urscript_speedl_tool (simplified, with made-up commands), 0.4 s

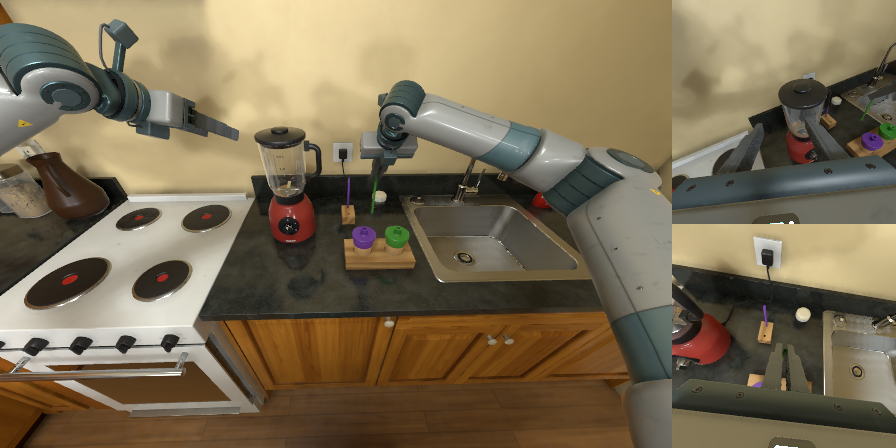R 123 300 626, -1 81 58, 100 0 3, 7. L -273 153 537, 27 50 82, 95 0 -31, 76. Base. Head 0 38. Camera 563, 0 62 79, 100 0 0

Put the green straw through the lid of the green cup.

right: speedl(in_tool([-0.106, 0.111, -0.115, 0.00, 0.00, 0.00]), a=5)
right: rq_move(240)
left: speedl(in_tool([0.000, 0.000, 0.000, 0.00, 0.00, 0.00]), a=5)
left: rq_move(104)
set_base([0.000, 0.000, 0.000])
set_head([0.00, 0.00])
